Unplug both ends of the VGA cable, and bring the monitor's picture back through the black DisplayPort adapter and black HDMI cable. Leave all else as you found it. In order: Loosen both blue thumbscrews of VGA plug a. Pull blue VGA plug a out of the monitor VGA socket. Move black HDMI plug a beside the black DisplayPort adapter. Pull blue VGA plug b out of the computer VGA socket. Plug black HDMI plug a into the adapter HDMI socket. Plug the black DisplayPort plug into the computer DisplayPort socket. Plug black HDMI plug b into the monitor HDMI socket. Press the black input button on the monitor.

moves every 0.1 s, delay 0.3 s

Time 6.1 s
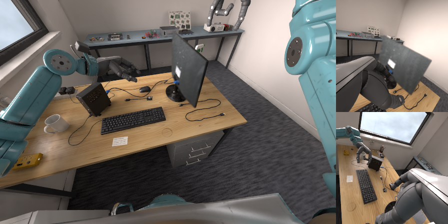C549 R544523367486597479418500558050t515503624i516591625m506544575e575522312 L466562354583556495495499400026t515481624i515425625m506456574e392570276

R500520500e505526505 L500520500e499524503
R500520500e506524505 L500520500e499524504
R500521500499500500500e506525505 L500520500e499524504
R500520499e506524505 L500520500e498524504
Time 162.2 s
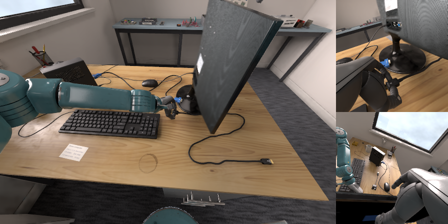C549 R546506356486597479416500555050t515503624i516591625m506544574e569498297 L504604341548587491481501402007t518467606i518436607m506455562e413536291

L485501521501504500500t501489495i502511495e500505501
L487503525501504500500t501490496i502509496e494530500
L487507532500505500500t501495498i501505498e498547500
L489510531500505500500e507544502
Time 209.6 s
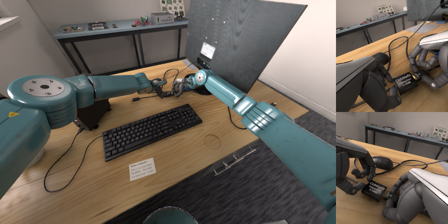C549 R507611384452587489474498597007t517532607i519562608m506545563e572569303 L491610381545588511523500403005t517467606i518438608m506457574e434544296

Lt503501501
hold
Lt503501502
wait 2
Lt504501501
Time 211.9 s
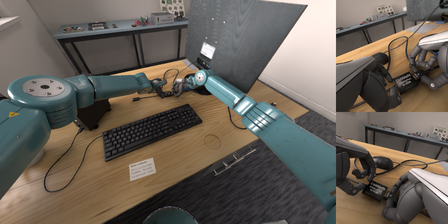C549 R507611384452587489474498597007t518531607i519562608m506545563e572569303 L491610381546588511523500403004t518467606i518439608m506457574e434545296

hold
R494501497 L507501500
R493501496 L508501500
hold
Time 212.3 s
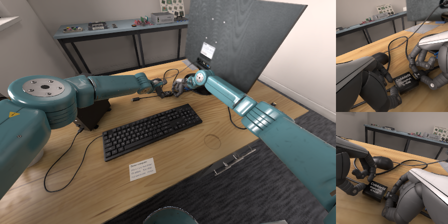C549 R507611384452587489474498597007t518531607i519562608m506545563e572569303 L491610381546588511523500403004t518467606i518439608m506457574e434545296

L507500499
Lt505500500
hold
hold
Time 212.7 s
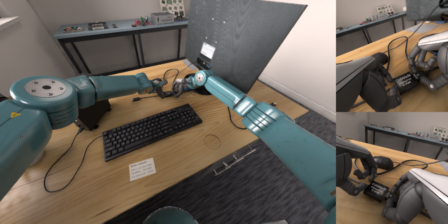C549 R507611384452587489474498597007t518531607i518562608m506545563e572569303 L491611381545588511523500403004t517467606i518439608m506457574e434545296

hold
hold
R500500500 L501500499
R505499502 L498500499t504501502
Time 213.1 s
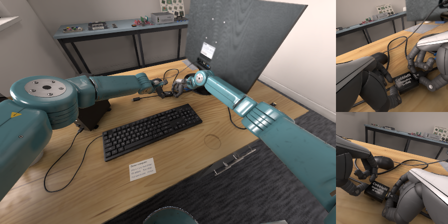C549 R507612384452587489474498597007t518531607i519562608m506545563e572569303 L492611381546588511523500403004t518467605i518439608m506457574e434545296

R506500502 L498500500
Rt503521487i504479485m500500499 Lt499500501
Rt503517490i503482488m500501498 Lt497500500
Rt502513493i502486491 Lt497500500
Rt501509495i502489494
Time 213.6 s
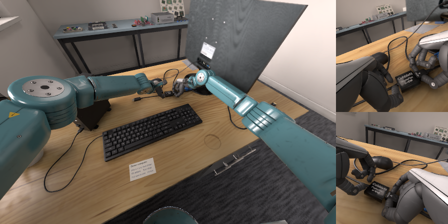C549 R508611384452587488473498596007t518531607i519562608m506545563e572569303 L491611381546588511522500403005t522468607i518439608m506457574e434545296

Lt499500500
Rm500500501
hold
hold
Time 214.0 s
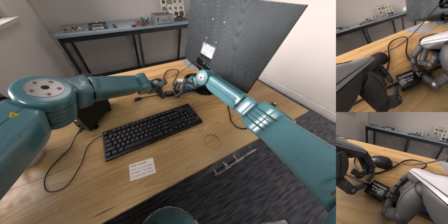C549 R508611384452587488474498596008t520531607i518561608m506546561e572569303 L491611381546588511523500403005t518468607i518439608m506457574e434545296

hold
hold
hold
hold
hold
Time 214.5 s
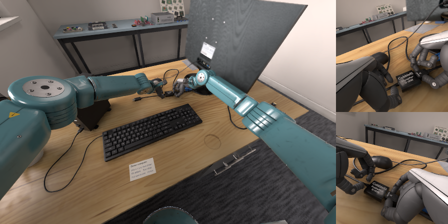C549 R508611384452587488474498596008t520531607i519561608m506546562e572569303 L491611381546588511523500403004t518468607i518439608m506457574e434545296

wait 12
Rt499509495m500499501
hold
hold
hold
hold
hold
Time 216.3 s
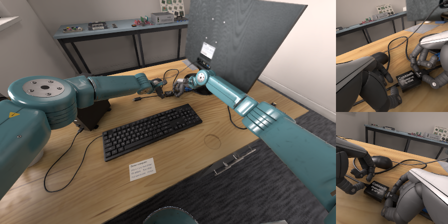C549 R508611384452587488474498596007t519531607i519561608m506545563e572569303 L491611381546588511523500403004t518468607i518439608m506457574e434545296

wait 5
Rt500506497i501492496
Rt500502499i500498499
Rt500499500i500501500
Rt500498500
Rt500497500i500502500
Rt500497500i500502500
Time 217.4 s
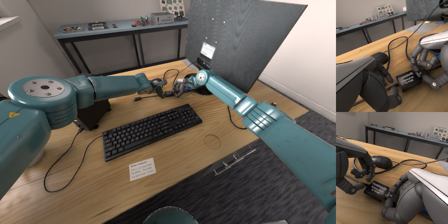C549 R508612384452587488474498596008t519531607i518562608m506545563e572569303 L491611381546588511523500403004t518468607i518439608m506457574e434545296

Rt499494500i499507500m500499502
Rt499494500i499507499m500499506
Rt499496500m500498507
Rt499499500i499502500m500499507
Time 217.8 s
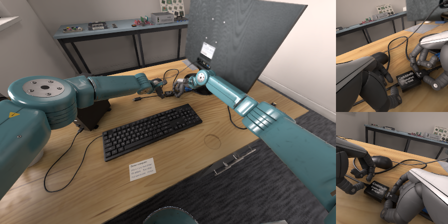C549 R508612384452587488474498596013t519527607i518565608m506545563e572569303 L491611381546588511523500403004t518468607i518439608m506457574e434545296

Rm500500505
Rm500501504
hold
hold
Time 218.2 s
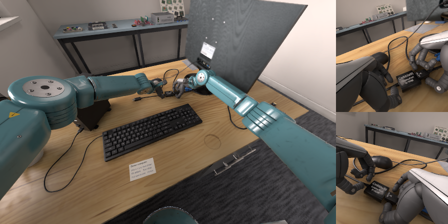C549 R508611384452587488474498596020t518522607i517571608m506543571e572569303 L491611381546588511523500403004t518468607i518439608m506457574e434545296

hold
R500488500 L498490499
R501475499m500500501 L496479498t500497499i501503499
R507462493501502500500 L492466496500501501500t499498500i500501500
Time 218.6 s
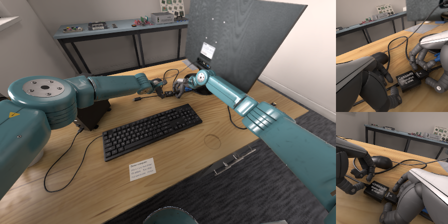C549 R508611384452587488474498596020t517523607i517571608m506544574e572569303 L491611381546588511523500403004t518468607i518439608m506457574e434545296

R514456486500505500500 L489458492500502501500t500497499i501503499e479468497
R522455478500508501500 L486452487500504502500t500495498i500505498m500500497e474463493
R528456472499510501500 L483451483500505503500t500501500i499500500m500499500e472464490
R531456469499512500500 L482451481499506503500e472467487
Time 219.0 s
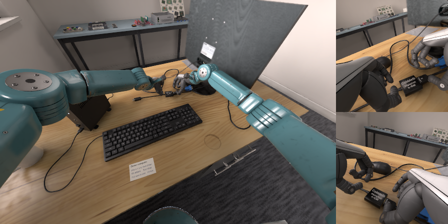C549 R510600382452587490476498597020t517523607i517571608m506544575e581565302 L489600380545589510522500402002t518466606i518440608m506457574e427536295

R531456469499512500500 L482452481499506503500
R530456469499511500500 L481452481499506504500i500499501m500500501
R530456469499511500500e532479484 L481452481499506504500
R530456469499512500500 L482451481499506503500
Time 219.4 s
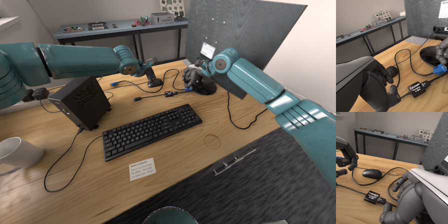C549 R522581371451587498492498600020t517523607i517571608m506544575e598560296 L481580373542590507515501401002t518465606i518441607m506456573e415521290

R531456469499512501500e515487491 L482452481499506503500e483478482
R531456469499511501500e522478484 L483455483499505503500e486479483
R531457469499511500500 L485460485499505503500
R531455469499512500500 L488468487499504503500
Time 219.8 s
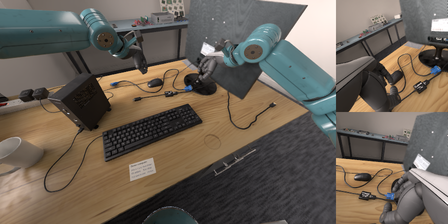C549 R535562359451587507509498600020t517523607i517571608m506544575e610553290 L473559364538592503506501400003t518466606i518440608m506456574e406511283

R530457470499511500500 L491479492500502502500
R529459472499511500500 L496490497500501501500
R526461473499510500500
R520469478499508500500
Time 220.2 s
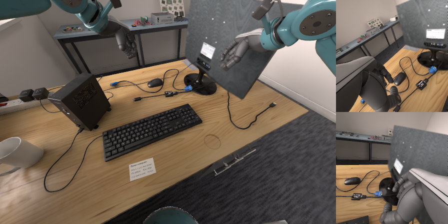C549 R548543346452586515527498596020t517523607i517571608m506544575e618542283 L467543358534594500500500400003t518466606i518440608m506456574e402506278

R514480486499505500500
R507490494
R502496498
hold
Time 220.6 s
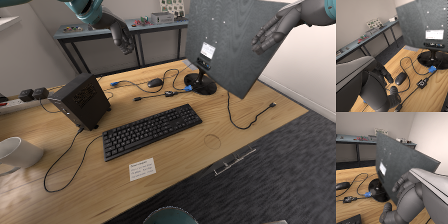C549 R558529336454586521540499592020t517523607i517571608m506544575e621536280 L467542357534594500499500400003t518466606i518440608m506456574e402506278

hold
hold
B500500506
B501499516
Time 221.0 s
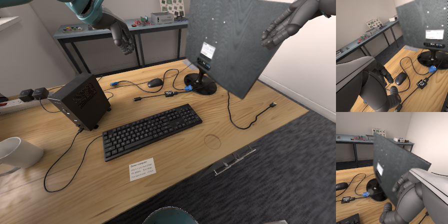C549 R560527335454586521540499591020t517523607i517571608m506544575e621536279 L467542357534594500499500400003t518466606i518440608m506456574e402506278

B502498528
B502497538
B502496548
B503495557
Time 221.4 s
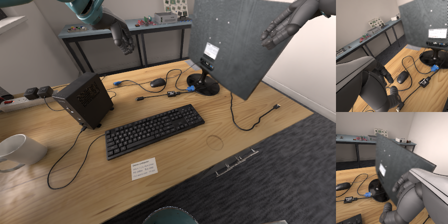C549 R559527335454586521540499592020t517523607i517571608m506544575e621536280 L467542357534594500499500400003t518466606i518440608m506456574e402506278

R500500500 B504495564
B504495570
B504495574
B505494576
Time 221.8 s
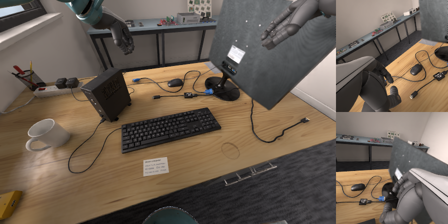C549 R560527335454586521540499592020t517523607i517571608m506544575e621536280 L467542357534594500499500400003t518466606i518440608m506456574e402506277

B505494576
B504494575
B504495573
B504495569
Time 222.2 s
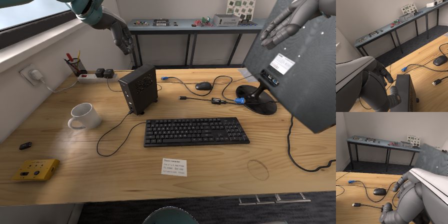C549 R560527335454587521540500592020t517523607i517571608m506544575e621536279 L467542357534594500499500400003t518466606i518440608m506456574e402506277

B504495562
B503496554
B502497545
B502497536
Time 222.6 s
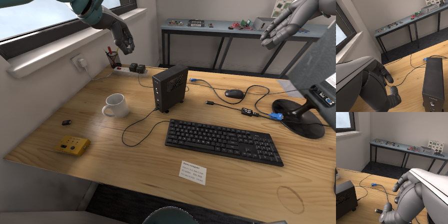C549 R560527335454587521540499592020t517523607i517571608m506544575e621536279 L467542357534594500499500400003t518466606i518440608m506456574e402506277

B501498525
B501499514
hold
hold
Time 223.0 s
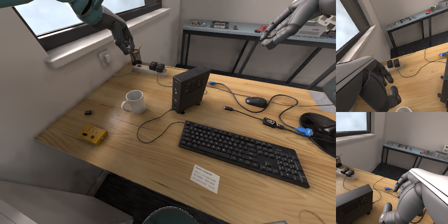C549 R560527335454587521540499592020t517523607i517571608m506544575e621536279 L467542357534594500499500400003t518466606i518440608m506456574e402506277

hold
hold
hold
R504510502 L510503499
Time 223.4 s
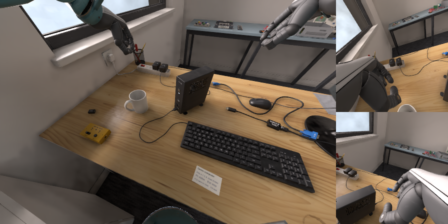C549 R560527335454586521540499592020t517523607i517571608m506544575e621536279 L467542357534594500499500400003t518466606i518440608m506456574e402506278

R509521503 L521506498
R515535506500501500500 L534510498
R518544507 L543512497
R520550508500501500500 L549514496e531495512
R521552508500502500500 L552514496e536495512
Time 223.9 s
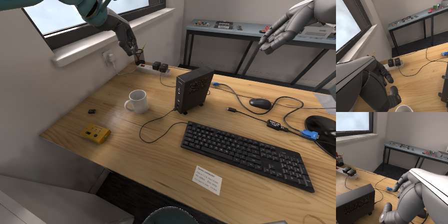C549 R562533336454586521541499591020t517523607i517571608m506544575e625539273 L473544357534594500499500400003t518466606i518440608m506456574e407506280

R521553508 L553514496e539499513
R521553509500501500500 L552515496e540502512
R521552509500501500500 L549514496e538503509
R522552509500502500500 L544513496e536504507
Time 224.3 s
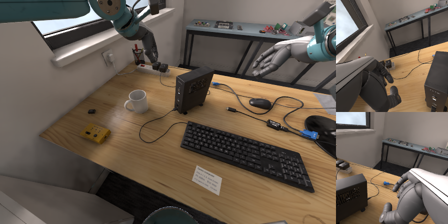C549 R570555339455587522542499591020t517523607i517571608m506544575e632541258 L494549355534594500499500400003t518466606i518440608m506456574e422505286

R521553509 L534509498e530504505
R521553508500501500500 L523506499
R520549508500502500500 L511503499500500499500
R518545507
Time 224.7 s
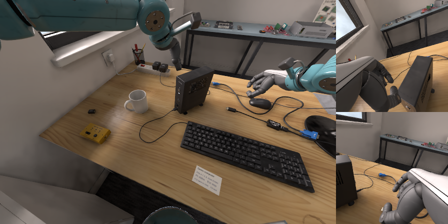C549 R580577343456587522544500590020t517523607i517571608m506544575e634540251 L514555354534594500499500400003t518466606i518440608m506456574e437506289

R513535506 L500500500
R509524504500501500500
R505512502
hold
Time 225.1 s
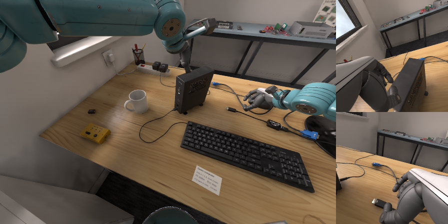C549 R588598346456587523545500589020t517523607i517571608m506544575e634543251 L518556354534594500499500400003t518466606i518440608m506456574e439507290

hold
hold
hold
hold
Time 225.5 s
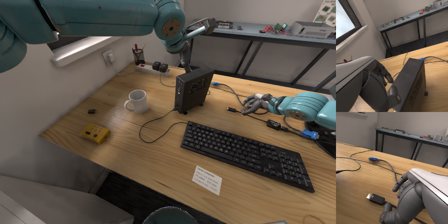C549 R590602347456587523546500589020t517523607i517571608m506544575e634544252 L518556354534594500499500400003t518466606i518440608m506456574e439507290

R500499501
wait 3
R496505502500498500500t499501500i500499500
R491511505500496500500
R488516507500496501500
R488517508500496501500
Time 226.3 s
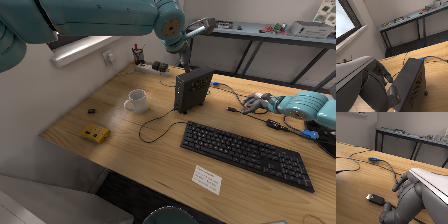C549 R589602348456587523546500589020t517523607i517571608m506544575e633544252 L518556354534594500499500400003t518466606i518440608m506456574e439507290

R490514506500497500500
R492511504
R494509502
R496509502
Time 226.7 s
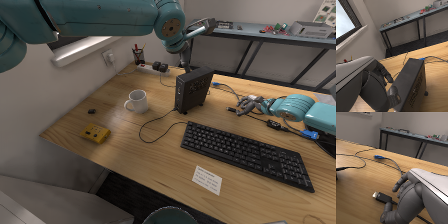C549 R585609350454586520540500591019t516524607i517570608m506544575e632550257 L518556354534594500499500400003t518466606i518440608m506456574e439507290

R498506501
hold
hold
Rt500502500i500497500
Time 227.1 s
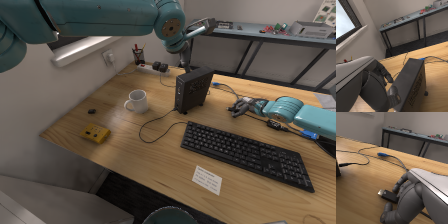C549 R582612352454586520540500592018t517524607i517570608m506543574e631552258 L518556354534594500499500400003t518466606i518440608m506456574e439507290

Rt501504500i501495500
Rt501504500i501495500
Rt501504500i501495500
Ri500495500
Rt500502500i500495500
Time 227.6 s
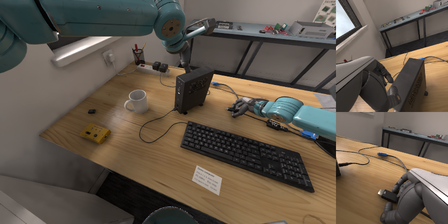C549 R582612352454587520540500592014t517526607i517567608m506543574e631553258 L518556354534594500499500400003t518466606i518440608m506456574e439507290

Rt500502500i500501500
hold
Rt500507496i501491495m500500499
Rt501516492i503481490m500500497
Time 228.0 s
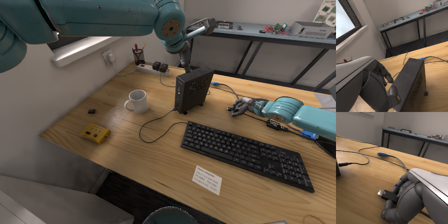C549 R582612352454587520540500592009t518529607i518562608m506543574e631553258 L518556354534594500499500400003t518466606i518440608m506456574e439507290

Rt502522487i505477485m500500497
Rm500500497
Rt503524487i503477485m500500497
Rm500500497
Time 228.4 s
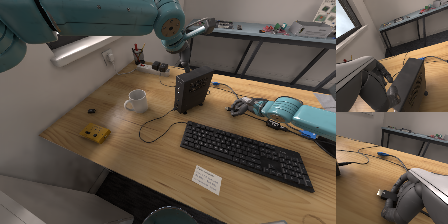C549 R582612351454587520540500592007t518531606i520561608m506543571e631553258 L518556354534594500499500400003t518466606i518440608m506456574e439507290

Rt503524485m500500497
R500502500500500500500
R500501500i505477484m500500497
R500493500
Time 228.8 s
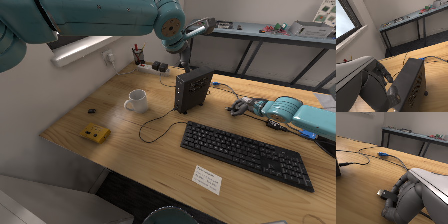C549 R582612352454586520540500592007t518531607i518561608m506544568e631553258 L518556354534594500499500400003t518466606i518440608m506456574e439507290

R499483501500499500500t502524485m500500497
R495476508500494500500t500520487i504479486
R492476515500490500500t500516490i503482489m500501497
R490480518500488500500t499512493i502486492
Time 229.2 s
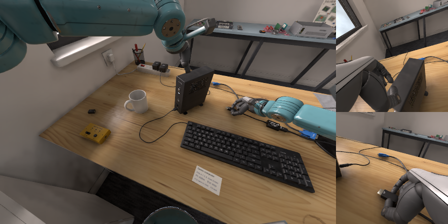C549 R582609352454586520539500592006t519531607i518561608m506544565e631551258 L518556354534594500499500400003t518466606i518440608m506456574e439507289

R491484515500490500500t499511494i501488493
R494491509500494500500m500501500
hold
R500500500
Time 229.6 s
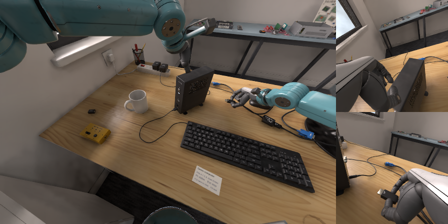C549 R578600358451586513525500597007t519531607i518561608m506545562e629552263 L518556354534594500499500400003t518466606i518440608m506456574e439507289

hold
hold
hold
R500501500
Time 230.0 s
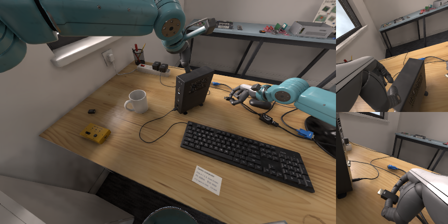C549 R578599358451586512523500597008t519531607i518561608m506545562e629553264 L518556354534594500499500400003t518466606i518440608m506456574e439507290

hold
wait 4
R495500507500493499500e496500509 L500505500
R489499515501486498500 L500509500
R484498522502482498500 L500512500
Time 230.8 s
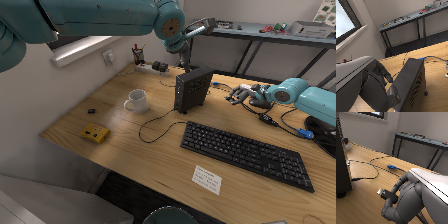C549 R578600358451586512523500597008t519531607i518561608m506545562e628553264 L518556354534594500499500400003t518466606i518440608m506456574e439507290

R482498525502479498500 L500512500
R481497527502477497500 L500511500
R480497526502476497500t499512493i503486492m500500501 L500510500500500501500
R480498524502477497500t499515492i503484491 L500506500
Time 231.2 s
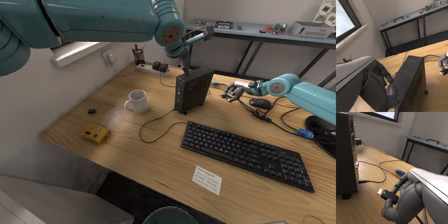C549 R572599366452588501499498600008t519531607i518561608m506545562e622556274 L518561354534594500500500400003t518466606i518440608m506456574e439508290

R481499520502479497500t500517490i504482489
R484500514502483498500t500519489i502480487 L500500500
R486501508501486499500t502521487i501479485
R488501505501488499500t501518490i503481488m500500499
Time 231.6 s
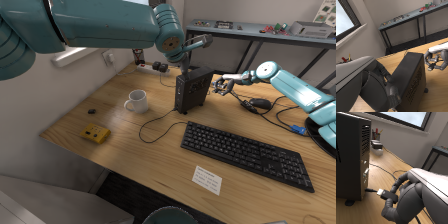C549 R563598376457589488466496594007t518531607i522561609m506545563e608560289 L518563354534594500500500400003t518466606i518440608m506456574e439510291

R487501504501488499500t501514492i503484491m500500498
R487502502500489499500t500511494i503488493
R489502502500490500500m501500500
R494501501m500500501
